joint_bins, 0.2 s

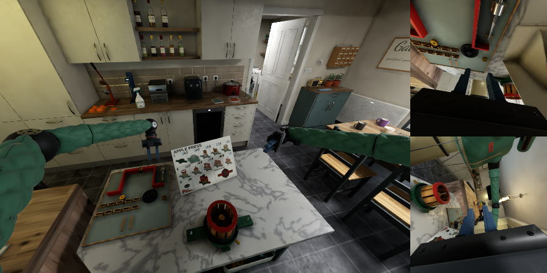R joints 86 65 -107 90 -5 97 -21, 666 -374 379, -56 83 0, 0 0 100, 20. L joints 86 32 -107 67 116 -98 36, 848 244 207, -57 -5 -82, 7 -100 2, 37. Torso joints 906. Base. Camera 156 -12 824, 82 -8 -56, -10 -99 0

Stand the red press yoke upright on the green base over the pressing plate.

128 128 128 128 128 128 127 45 117 118 126 97 128 124 113 85 130 128 128 128
